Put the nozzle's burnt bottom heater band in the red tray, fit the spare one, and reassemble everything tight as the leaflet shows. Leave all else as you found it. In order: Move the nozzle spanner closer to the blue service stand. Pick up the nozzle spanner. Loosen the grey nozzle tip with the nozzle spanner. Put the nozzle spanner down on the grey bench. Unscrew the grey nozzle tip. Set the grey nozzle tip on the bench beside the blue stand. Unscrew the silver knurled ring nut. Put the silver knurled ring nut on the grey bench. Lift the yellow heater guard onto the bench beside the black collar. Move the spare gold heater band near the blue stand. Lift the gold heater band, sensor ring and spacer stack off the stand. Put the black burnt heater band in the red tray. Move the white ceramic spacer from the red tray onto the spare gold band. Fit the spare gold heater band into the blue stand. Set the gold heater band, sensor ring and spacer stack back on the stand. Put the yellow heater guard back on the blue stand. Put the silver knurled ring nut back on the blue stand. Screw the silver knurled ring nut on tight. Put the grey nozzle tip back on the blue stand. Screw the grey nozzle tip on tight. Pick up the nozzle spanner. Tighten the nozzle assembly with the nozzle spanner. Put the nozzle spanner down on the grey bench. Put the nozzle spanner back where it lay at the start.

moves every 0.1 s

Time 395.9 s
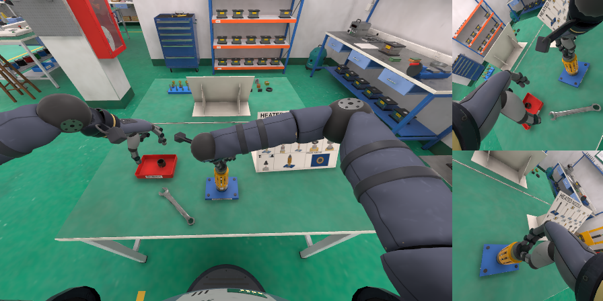C548 R492621342499600501555500584012t514532623i524559625m506557625r490543556l478542551e559554317 L437594334500600500450500413081t515501625i524406626m506406625r490459567l479461560e362554263 E500548

R500500500500550499500t503512497i499494498m500496498e458503501
R499499500500530499500t501503499i500499499m500499500
Rt500499500i500501500m500501501
Rt501498500i500503500m500502500
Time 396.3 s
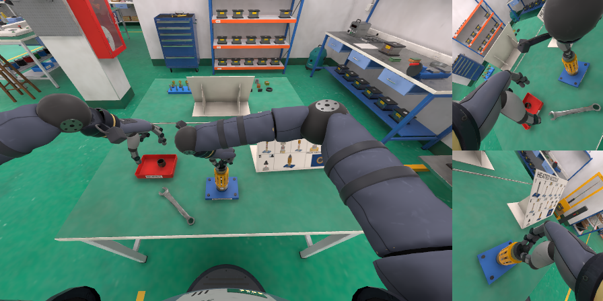C548 R492621342500600501581499559015t513530624i524560625m506559625r490543556l478542551e548554317 L437594334500600500450500413081t515501625i524406626m506406625r490459567l479461560e362554263 E500548

Rt501497500i500504500m500503500
Rt501496500i500506500m500507500r500499501l500500501
Rt502493500i500507500m500509500r500497503l500500503
Rt501496500r500498506l500499503
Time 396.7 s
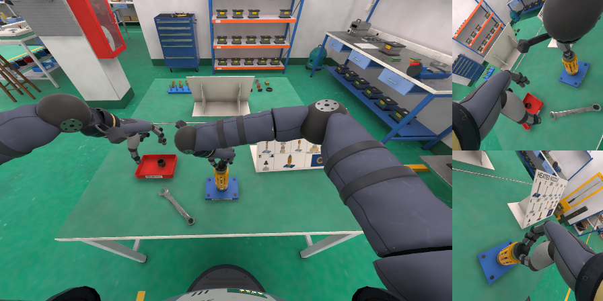C548 R492621342500600501581499559028t515524624i524567625m506567625r490541558l478541553e548554317 L437594334500600500450500413081t515501625i524406626m506406625r490459567l479461560e362554263 E500548

Rt501499500m500504500r500500505l501498505
Rr500500503l500499503
Rr500500502l500500503
Rr500500502l500500502
Rr500500502
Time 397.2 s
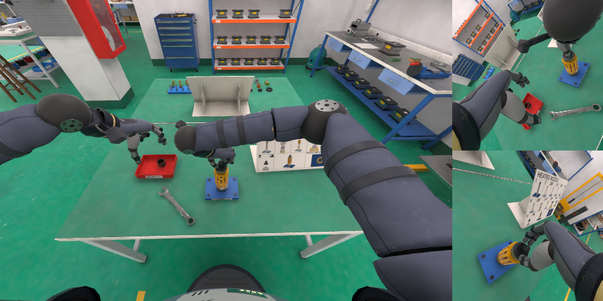C548 R492621342501600501581499559030t515524624i524569625m506569625r490541564l478540558e548554317 L437594334500600500450500413081t515501625i524406626m506406625r490459567l479461560e362554263 E500548

Rr500500502
Rl500500501
R501500500500493500500r500500502
R501500500500473500500r500499501
R501500500500454501500l501499501e534485500
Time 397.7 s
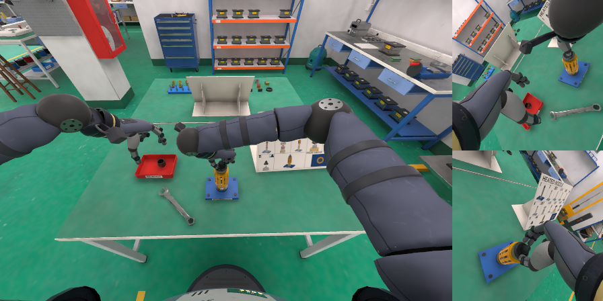C548 R492621342500600501570499572030t515524624i524569625m506569625r490540566l478540559e551553317 L437594334500600500450500413081t515501625i524406626m506406625r490459567l479461560e363554262 E500548

R501499500500445501500 Le500500500
R501499499500444500500e545483494
R501501499500444500500
R500499500500444500500e546490489
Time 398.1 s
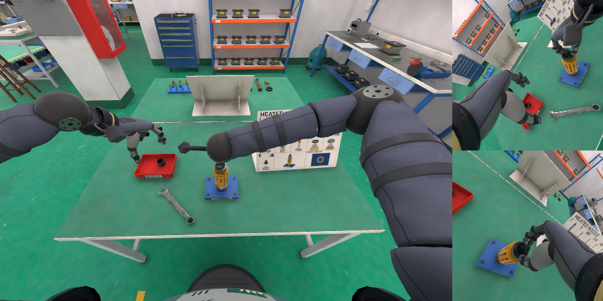C548 R491620341500600500496500600030t515524624i524569625m506569625r490540566l479539560e569546315 L437593334500600500450500413081t515501625i524406626m506406625r490459567l479461560e362554263 E500548

R501499500500446501500
R501499500499449501500e530489489
R501500500500459501500e515484492
R500499502500469501500e504479495
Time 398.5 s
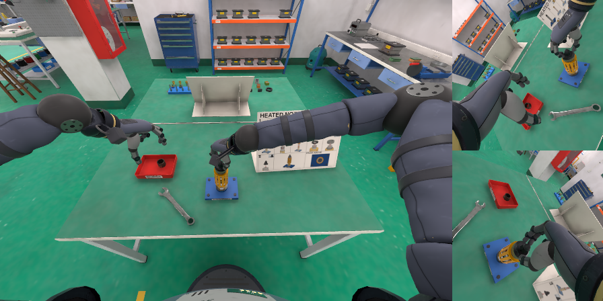C548 R491621341500600500431500572030t515524624i524569625m506569625r490540566l479539560e582542311 L437594334500600500450500413081t515501625i524406626m506406625r490459567l479461560e362554263 E500548

R500500501499474501500
R499499501500475501500
R500499501501475501500e503501499
R501499501500476500500e508523501
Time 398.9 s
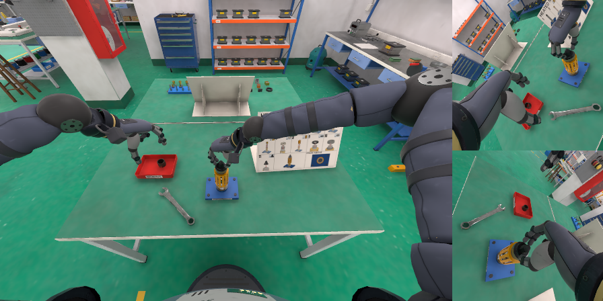C548 R492621341500600500409500541030t515524624i524569625m506569625r490540566l479539560e582537310 L437594334500600500450500413081t515501625i524406626m506406625r490459567l479461560e362554263 E500548

R501500501500476500500e512538501
R501501500500475500500e511543500
R500501500500473500500e502544501
R500500500500465500500e491548503
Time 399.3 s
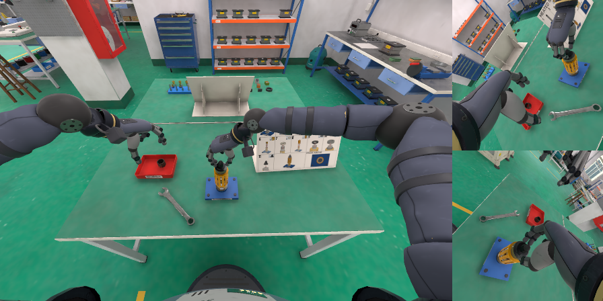C548 R492621342500600500400500506030t515524624i524569625m506569625r490540566l479539560e585554310 L437594334500600500450500413081t515501625i524406626m506406625r490459567l479461560e362554262 E500548

R500500499500456500500
R500500500500450500500
R499500501500446500500
R499501500500444500500
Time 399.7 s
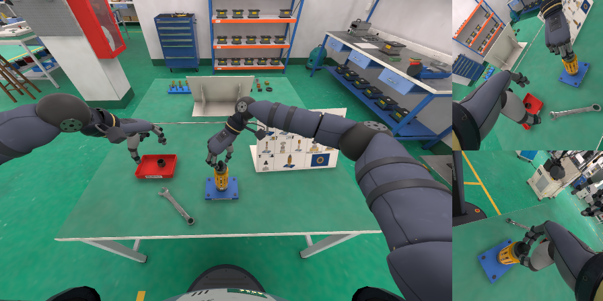C548 R492621342500600499420499440030t515524624i524569625m506569625r490540566l479539560e572566314 L437594334500600500450500413081t515501625i524406626m506406625r490459567l479461560e362554263 E500548

R499500499500443500500e441496509
R499500499501443499500
R500499500501443499500
R500500501501443498500e446490497
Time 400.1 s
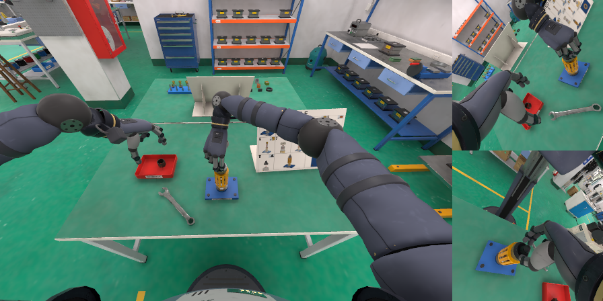C548 R492621341499600499491498400030t515524624i524569625m506569625r490540566l479539560e548565316 L437594334500600500450500413081t515501625i524406626m506406625r490459567l479461560e362554263 E500548

R500499501502444498500
R500499501502460499500
R501499501501482499500
hold
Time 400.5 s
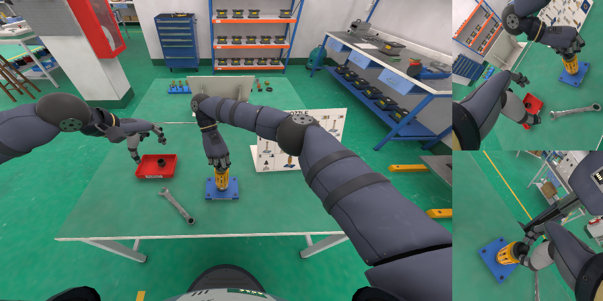C548 R492621341499600499545499411030t515524624i524569625m506569625r490540566l479539560e537562315 L437594334500600500450500413081t515501625i524406626m506406625r490459567l479461560e363554263 E500548

Rm500498500
R501500501501500499500t500503501i500497501m500495500
hold
Rt500504500i500495500m500495500
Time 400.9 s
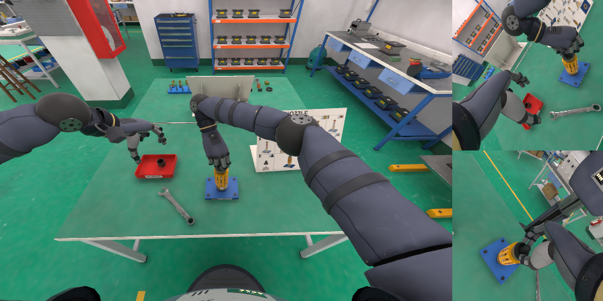C548 R492621341501600499546499411025t515526625i524567626m506565625r490540566l479539560e536562315 L437594334500600500450500413081t515501625i524406626m506406625r490459567l479461560e362554263 E500548

Rt500505500i500493500m500495500
Rt500505500i500494500m500495500
Rt500504500i499494500m500495500
Rt499500500i499493500m500500499
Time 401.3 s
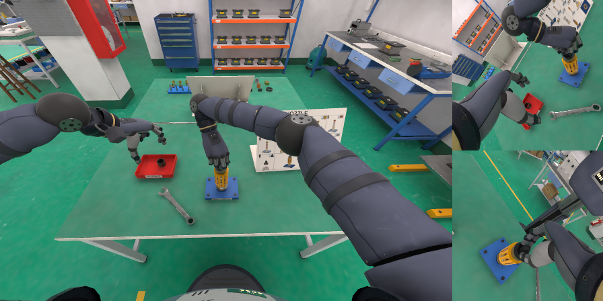C548 R492621341501600500546499411016t515530625i524560626m506561626r490540566l479539560e536562315 L437594334500600500450500413081t515501625i524406626m506406625r490459567l479461560e362554263 E500548

Rt500502499i500498499m500498499
Rt501510497i499495498m500495498r500501499l500500499
R499500500500501500500t502516495i499494497m499492497r500500497l500500497
R499500500500517500500m499492497l501500497
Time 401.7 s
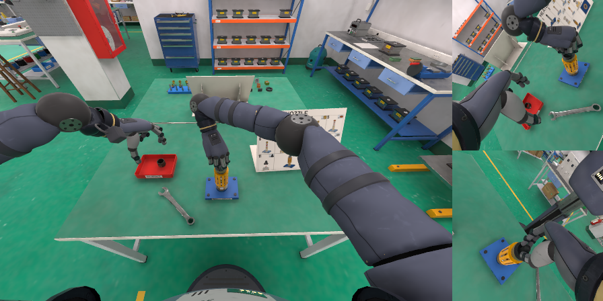C548 R492621341501600500543499410013t515532624i524558626m506561625r490540564l479539558e536562315 L437594334500600500450500413081t515501625i524406626m506406625r490459567l479461560e362554263 E500548

R500500500500539500500r500500497e523503503
R500500500500552500500t501514496i498493497m500491496r500500497l501501497
R501500500501556501500r500500497
R501500500501557501500t501516495i498492497m500490496r500500497l500500498e559507500
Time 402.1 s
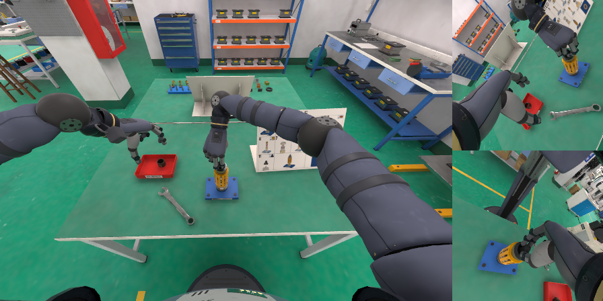C548 R492621341500600500470500405012t515532624i524558625m506561625r490540561l479540555e551565316 L437594334500600500450500413081t515501625i524406626m506406625r490459567l479461560e362554263 E500548

R501499501500557501500t502518494i498491497r500500497l500500498
R500499501500556500500t502519494m499489496l500500498
R500500501500556501500t502518494i497490497m499489495r500501498l500501498e556498488
R501500500500553501500i497490496
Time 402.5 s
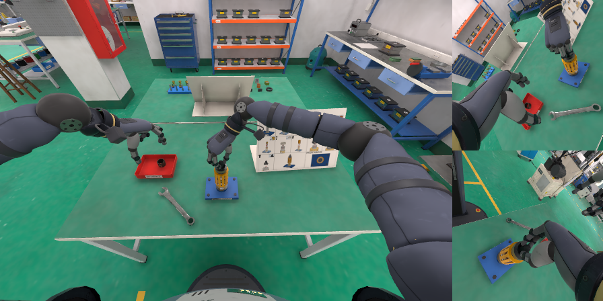C548 R492621341500600499410500457011t515533624i524559626m505560625r491540558l479540552e574566313 L437594334500600500450500413081t515501625i524406626m506406625r490459567l479461560e362554263 E500548

R500499500500548501500l500501499e538482489
R500500501501544500500i497489496r499501499l500501499
R501500501501538500500e516474495
R501499501500533500500
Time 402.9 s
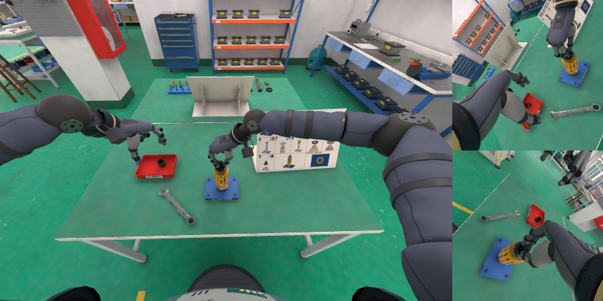C548 R492622341500600500401500516011t515533624i524559626m505560625r490541557l478541551e587558310 L437595334500600500450500413081t515501625i524406626m506406625r490459567l479461560e362555263 E500548

R501500501500531500500i498489496r500501499e502471499
R501500501500531500500
R501500501500531500500
R501500501500531500500
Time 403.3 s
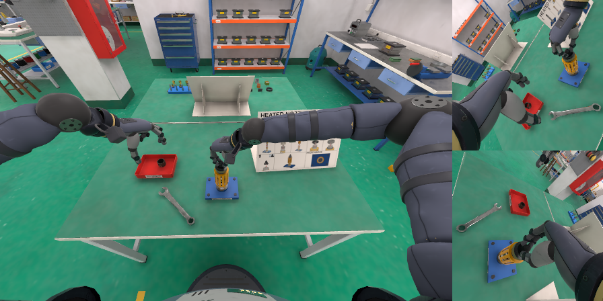C548 R492621341500600500418500558011t515533624i525558625m505560625r490542556l478541551e587548310 L437594334500600500450500413081t515501625i524406626m506406625r490459567l479461560e362554263 E500548

R501500501500532500500
R501500501500539500500e487510506
R501500501500548500500
R501500501500554499500e463509513
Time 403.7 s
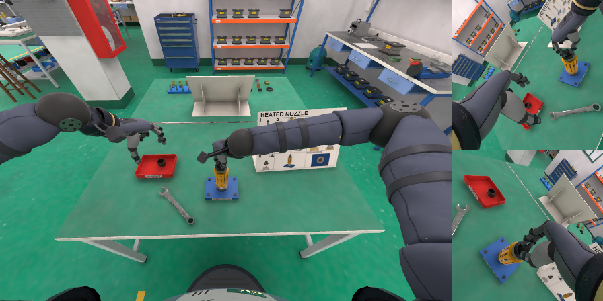C548 R492621341499600500467500594011t515533624i525558625m505559625r490542556l478541551e581552312 L437594334500600500450500413081t515501625i524406626m506406625r490459567l479461560e362554263 E500548

R501500501500556499500
R501500501500557499500e451510511
R501499501500557500500
R501500500500557499500e453512504
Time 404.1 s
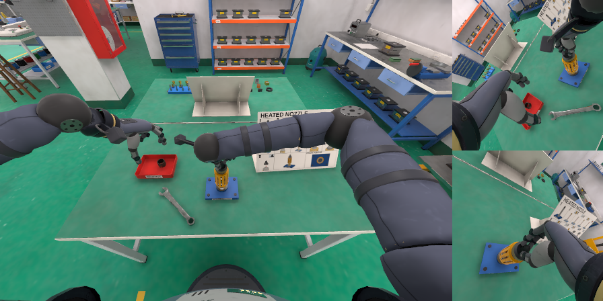C548 R492621342499600500547500588011t515533624i525558625m505559625r490542556l478541551e562558317 L437594334500600500450500413081t515501625i524406626m506406625r490459567l479461560e362554263 E500548

R502500500500556499500t501517494i497491496m500492496r500501500e453497502
R501499500500540499500t500508498i499496499m500496499e464486501
R501499499500518499500t500499500i500501500m500501500r500499500 Le500502499
R502499499t501498500i500502500m500502500r500499500
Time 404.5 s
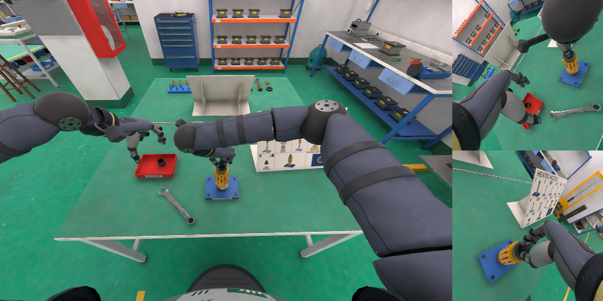C548 R492621341501600501582499557014t514531624i525559626m505561626r490542556l478541551e548555317 L437594334500600500450500413081t515501625i524406626m506406625r490459567l479461560e363555262 E500548

Rt501497500i500503500m500502500
Rt501497500i500503500m500504500
Rt500493500i500510500m500507500r500499502l500499502
Ri499508500m501507500r500499506l500498505
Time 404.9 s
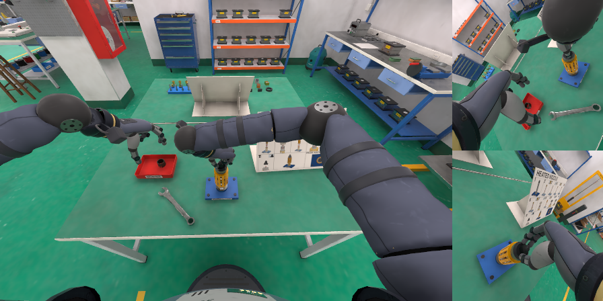C548 R492621341501600500582499558026t515525624i525566626m505566625r490541558l478541552e548555317 L437594334500600500450500413081t515501625i524406626m506406625r490459567l479461560e362554263 E500548

R499500500t500497500l500499504
Rm501502500
R501500500t500501500r500500502l500500502
Rr500500502
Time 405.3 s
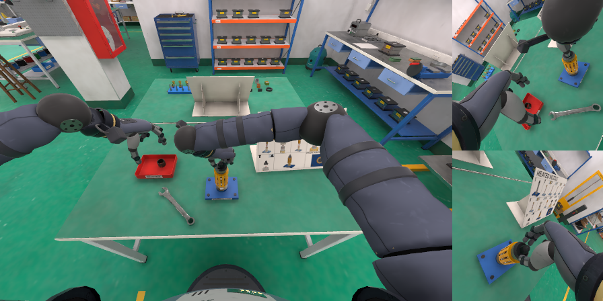C548 R492621342501600500582499558031t515524624i524569626m506569625r490540563l478540556e548555317 L437594334500600500450500413081t515501625i524406626m506406625r490459567l479461560e362554263 E500548

Rr500500502
Rr500500502l501500502
Rr500500502
hold
R500500500500486500500l500500501
R500500500500466501500l500499501
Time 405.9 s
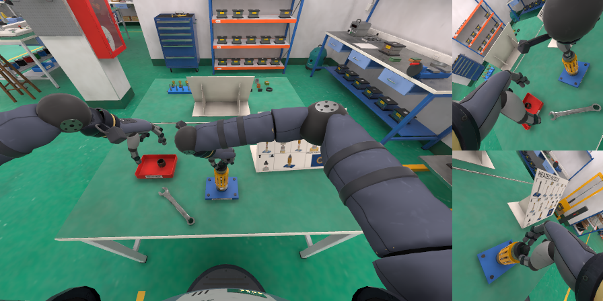C548 R492621342501600500577499564030t515524624i524569626m506569625r490540566l479540559e549554317 L437594334500600500450500413081t515501625i524406626m506406625r490459567l479461560e362554263 E500548

R501499500500453501500
R502499500500450500500e539483497
R501499499500450500500 Le500499500
R500499499500450500500
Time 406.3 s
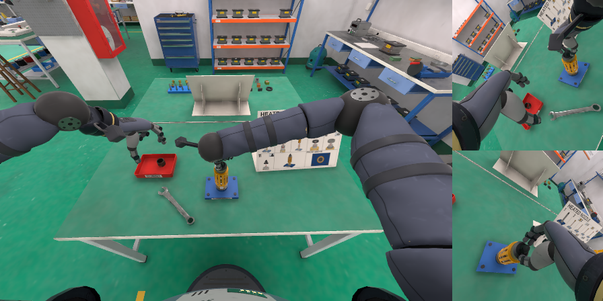C548 R492621342500600500517500598030t515524624i524569626m506569625r490540566l479539560e564547316 L437593334500600500450500413081t515501625i524406626m506406625r490459567l479461560e362554263 E500548

R499499500500450501500
R500501500500450501500e540496489
R501500500500451501500
R501500500500452501500e522484490
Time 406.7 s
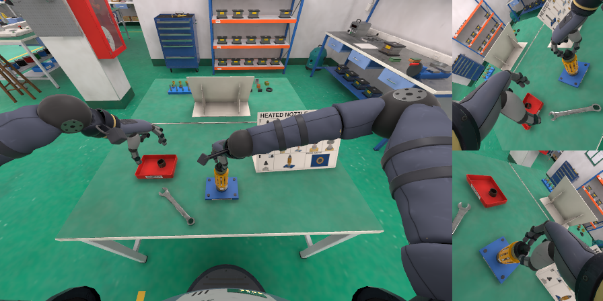C548 R492622341501600500447500585030t515524624i524569626m506569625r490540566l479539560e580546312 L437595334500600500450500413081t515501625i524406626m506406625r490459567l479461560e362554262 E500548

R501500500499458501500e508476493
R499498502500467501500
R499498502500473501500
R500499501500476501500e504508500
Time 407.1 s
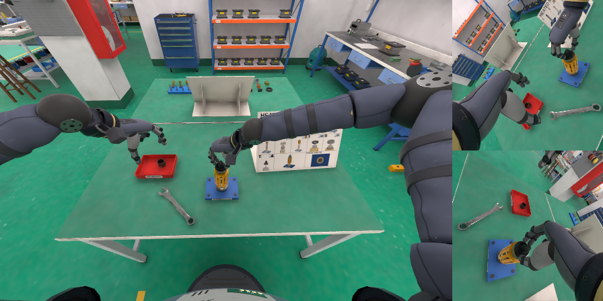C548 R492622341500600500412500547031t515524624i524569626m506570625r490540566l479539560e582537310 L437594334500600500450500413081t515501625i524406626m506406625r490459567l479461560e362554263 E500548

R501499501500481501500
R501500500500490500500
R500500500500497500500
hold
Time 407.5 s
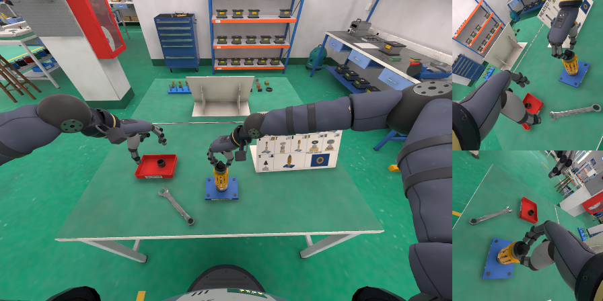C548 R491621341500600500405500531031t515524624i524569626m506570625r490540566l479539560e583542310 L437594334500600500450500413081t515501625i524406626m506406625r490459567l479461560e362554262 E500548

Rt500505500i500494500m500495500
hold
Rt500505500i500494500m500495500
Rt500504500i500494500m500495500
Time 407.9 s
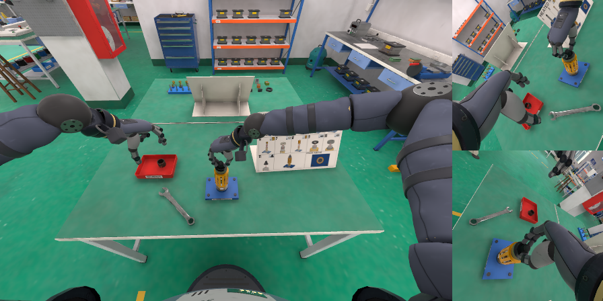C548 R492621341500600500405500531021t515529624i524564626m506565625r490540566l479539560e584542310 L437594334500600500450500413081t515501625i524406626m506406625r490459567l479461560e362554263 E500548

Rt500504500i500494500m500495500
R500500500t500504500i500499500m500495500
Rt500501500i499497499m500499500
Rt501508498i499494498m500497498r500500499l500500499
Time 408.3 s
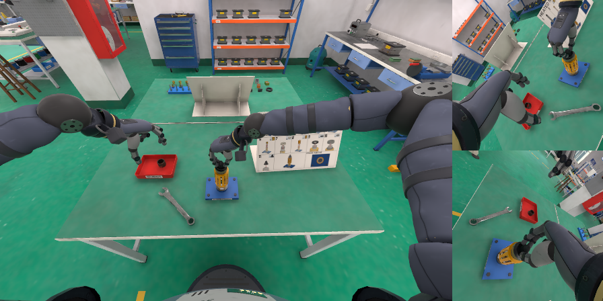C548 R492621342500600500405500531016t515531625i524561626m506561626r490540566l479539560e584542310 L437594334500600500450500413081t515501625i524406626m506406625r490459567l479461560e362554263 E500548

R501500500t501514495i498491497m500494496r500500497l501500497
hold
R501500500500506500500t501513496i498490497m500493497r500500497l501501497
R501500500500516500500t501513496m500493498r500500497l501501497e499493499
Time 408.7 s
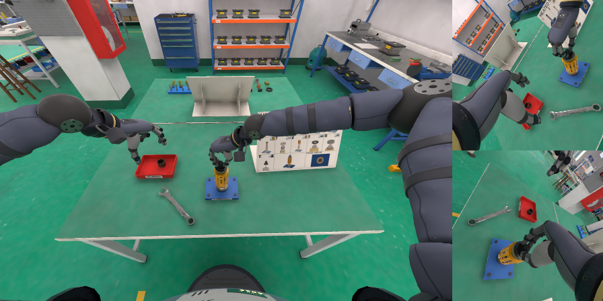C548 R492622341500600500407500537013t515533624i524560626m506561625r490540562l479539556e584541310 L437594334500600500450500413081t515501625i524406626m506406625r490459567l479461560e362554262 E500548

R501500499500523500500t502515496i498489497e504505499
R501500500500529500500t503515495m500492497r500500497l500500498e506517500
R501500500500534500500t504517494i498489496l500500498
R501500501500526500500t505518494i497488496m499490496r500501497l500500498
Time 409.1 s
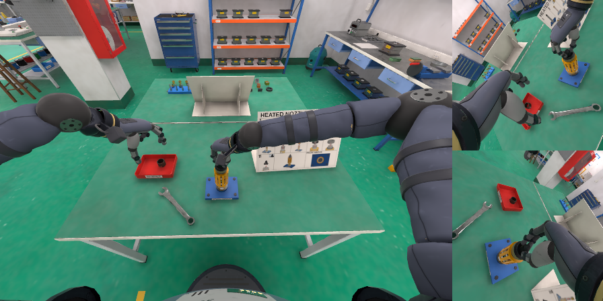C548 R492621341499600500430500572011t513534624i525560626m507560625r491540559l479540553e585545310 L437594334500600500450500413081t515501625i524406626m506406625r490459567l479461560e362554263 E500548

R500499501500512500500t505517494m499491496l500501498
Rt505512497i497490497m500495498
Rt506514495i498490496r499501499
Rt506517495i498489496m500495498r499501499l500501499
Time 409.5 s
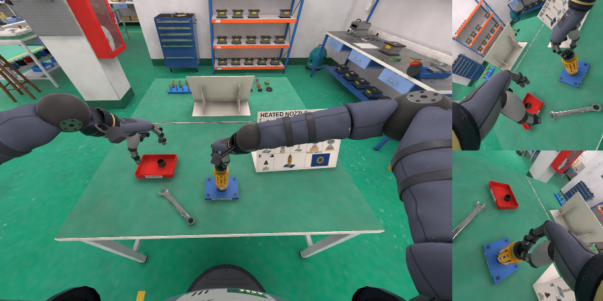C548 R492621342499600500434500575011t513533624i525560626m506558625r490542557l479541551e584546311 L437594334500600500450500413081t515501625i524406626m506406625r490459567l479461560e362554262 E500548

Rt506519493i497488495m499494497
Rr500501499
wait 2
R499499500500520500500
R499499500500536500500
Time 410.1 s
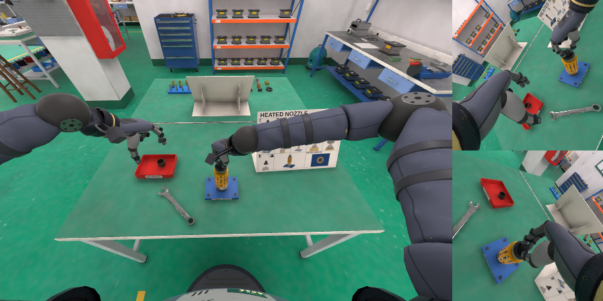C548 R491621341499600500449500586010t512534624i524559626m505558624r490543556l478542551e582547311 L437594334500600500450500413081t515501625i524406626m506406625r490459567l479461560e362554263 E500548

R499498500501528500500
Rt510519494i498488496
hold
Rt513519493
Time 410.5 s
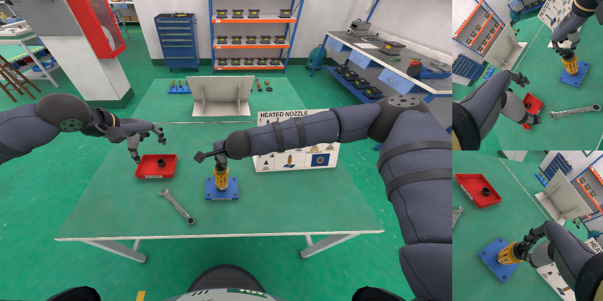C548 R492621342499600500464499593010t510534624i524558625m505559624r490543556l478542551e579550313 L437594334500600500450500413081t515501625i524406626m506406625r490459567l479461560e362554263 E500548

R500499500500504500500
R499499500500520500500e484501505
R499499500500534500500
R499499500500527500500
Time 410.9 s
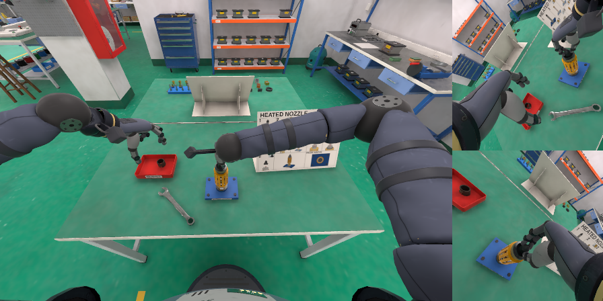C548 R492621341499600500494499600009t508535623i525558626m505558624r490543556l478542551e573551314 L437594334500600500450500413081t515501625i524406626m506406625r490459567l479461560e362554263 E500548

Rt516519493i496488495
R499499500
hold
Rt513514496i497491497m500496499
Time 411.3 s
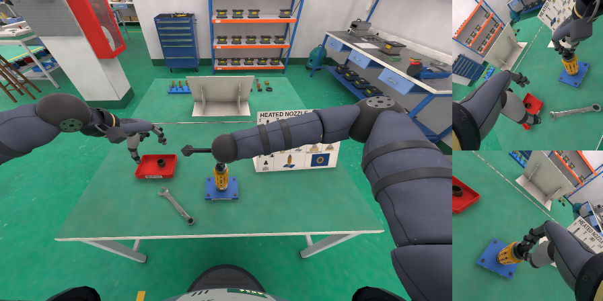C548 R491621341499600501497499600009t508535623i525559625m505558624r490543556l478542551e571551315 L437594334500600500450500413081t515501625i524406626m506406625r490459567l479461560e362554263 E500548

Rt505505499i499497499m500499499
Rt500499500i500501500m500501500
Rt501498500i500502500m500502500
Rt501497500i500503500m500503500
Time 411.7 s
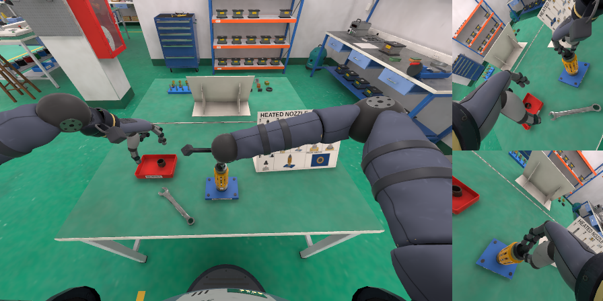C548 R492621342499600501498499600014t506532623i525561626m505560624r490543556l478542551e571551315 L437594334500600500450500413081t515501625i524406626m506406625r490459567l479461560e362554263 E500548

Rt502496500i500504500m500504500
Rt505489501i500512500m500512501r500500503l500500503
Rt507490501i499509500m501510501r500499504l500499503
Rt506494501r500498507l501498506
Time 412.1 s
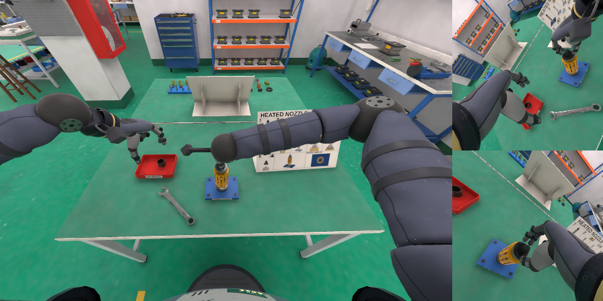C548 R491621342499600500498499600034t512522624i524571626m506571625r490542559l478541554e571551315 L437594334500600500450500413081t515501625i524406626m506406625r490459567l479461560e362554263 E500548

Rt503499501m501501500r500499504l500499503
Rr500501503
Rt501501500r500500502l500500502
Rr500499503
hold
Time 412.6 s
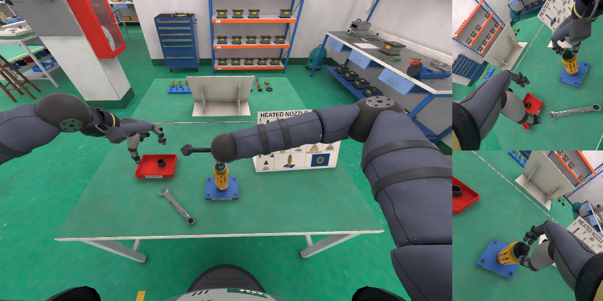C548 R492621342499600500498500600034t515522624i524571626m506571625r490541565l478540558e571551315 L437594334500600500450500413081t515501625i524406626m506406625r490459567l479461560e362554263 E500548

Rl500500501
Rl500500501
hold
hold
R501500500l501499501
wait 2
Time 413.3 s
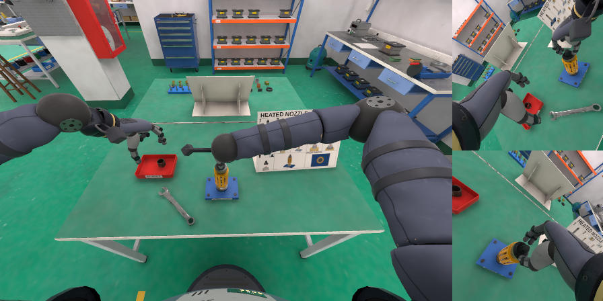C548 R492621342499600500498500600034t515523624i524571626m506571625r490540566l479539560e571551315 L437594334500600500450500413081t515501625i524406626m506406625r490459567l479461560e362554263 E500548

hold
Li499499500m500501500
Lt500502500i497496500m499514497
R500500500 Lt500506499i495493499m498538482
Lt500509499i493491498m499545463
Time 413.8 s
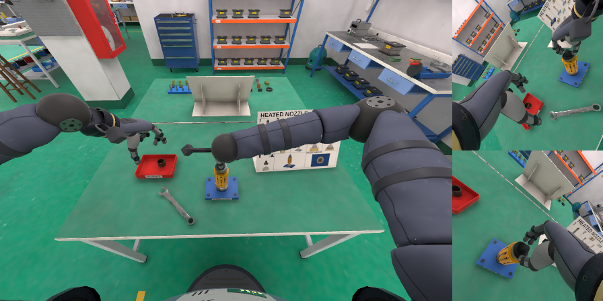C548 R492621342499600500498500600034t515523624i524571626m506571625r490540566l479539560e571551315 L437594334500600500450500413073t515505624i520400625m504435614r490459567l479461560e362554263 E500548

Lt500509499i494493498m501531458
Lm501513473
hold
Lm501501494
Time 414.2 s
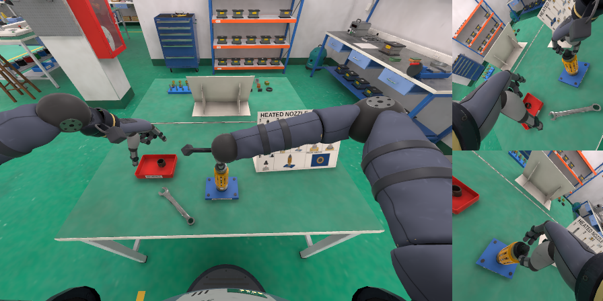C548 R492621342499600500498500600034t515523624i524571626m506571625r490540566l479539560e571551315 L437594334500600500450500413072t515512623i515394624m506456579r490459567l479461560e362554263 E500548

hold
hold
hold
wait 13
R500498500 L500502500
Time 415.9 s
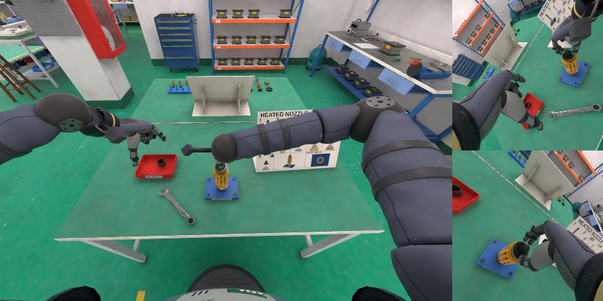C548 R492621342499600500498500600034t515523624i524571626m506571625r490540566l479539560e571551315 L437594334500600500450500413072t515512623i515394624m507456575r490459567l479461560e362554263 E500548

R500486500 L497513501
R499474499500499500500e502483499 L494527501501499500500t500491502i500510502
R496474496500494500500e503482498 L492539502t500484501i500517499
R494482492500488499500t500496500i500504500m500504500e505488498 L490547502501499499500t500485499i500516497
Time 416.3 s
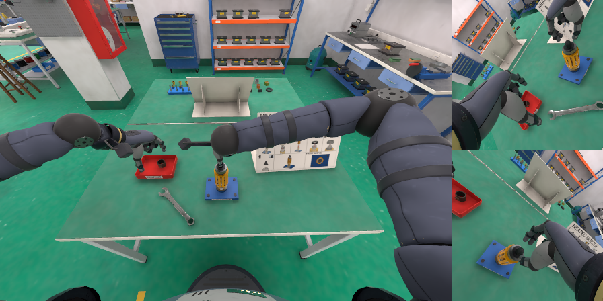C548 R491613341499600501492499600034t515522624i524571626m506571625r490540566l479539560e572546315 L434607335500600501451501413053t516500625i515409624m507456575r490459567l479461560e362556261 E500548

R492491489500484500500t500493500i500507500m500507500e508493497 L489552502t500489494i500513488
R491496489500482500500 L489552503501498499500t500491488i500505492
R491500488500480500500 L489553503t500497494i500504492
R490499488500480500500 L489551503501499500500t499496493i500502495
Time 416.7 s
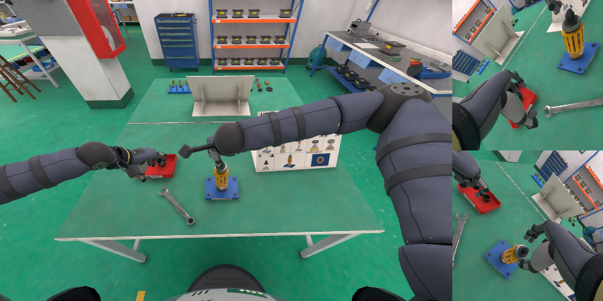C548 R487610336500600501465499594047t515516624i524578626m506578625r490540566l479539560e575544313 L429629336501600501453502412038t516490615i515418613m507456575r490459567l479461560e361562259 E500548

R490500488500480500500 L489552502501499500500t499496497i500503498m500500499r500500499
R490500487499480500500 L489551503502498500500t500490497i501507500m500500497r500500498l500499498e504512506
R490500487499481501500 L490548503t500498499i500502499m500500499r500500499l500499500
R491500488500481501500 L492542502t501495499i501506497m500500498r500500498l500500498
